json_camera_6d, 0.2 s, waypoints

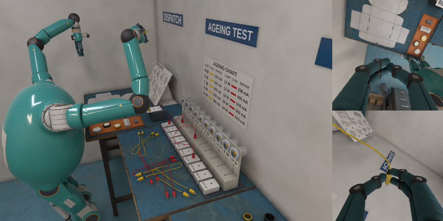R -123 -413 1225, 17 -38 91, -58 -78 -22, 6, tips 0 -11 145, 12 13 146, -12 12 147. L -604 -402 1635, 4 89 45, 54 36 -76, 0, tips 0 6 145, 12 -3 146, -12 -3 146. Base. Camera 824, -3 -89 -45
{"right": {"position": [-0.123, -0.413, 1.225], "rotation": [-0.796, 0.488, 0.357, -0.579, -0.785, -0.219], "gripper": 0.006, "thumb": [0.000, -0.011, 0.145], "index": [0.012, 0.013, 0.146], "middle": [-0.012, 0.012, 0.147]}, "left": {"position": [-0.604, -0.402, 1.635], "rotation": [0.839, -0.272, 0.471, 0.542, 0.362, -0.758], "gripper": 0.000, "thumb": [0.000, 0.006, 0.145], "index": [0.012, -0.003, 0.146], "middle": [-0.012, -0.003, 0.146]}, "base": [0.000, 0.000, 0.000]}

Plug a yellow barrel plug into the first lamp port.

{"right": {"position": [-0.123, -0.413, 1.225], "rotation": [-0.796, 0.488, 0.357, -0.579, -0.785, -0.219], "gripper": 0.000, "thumb": [0.000, -0.004, 0.142], "index": [0.012, 0.008, 0.144], "middle": [-0.012, 0.005, 0.144]}, "left": {"position": [-0.604, -0.402, 1.635], "rotation": [0.839, -0.272, 0.471, 0.542, 0.362, -0.758], "gripper": 0.000, "thumb": [0.000, 0.004, 0.144], "index": [0.012, -0.002, 0.146], "middle": [-0.012, -0.002, 0.146]}, "base": [0.000, 0.000, 0.000]}
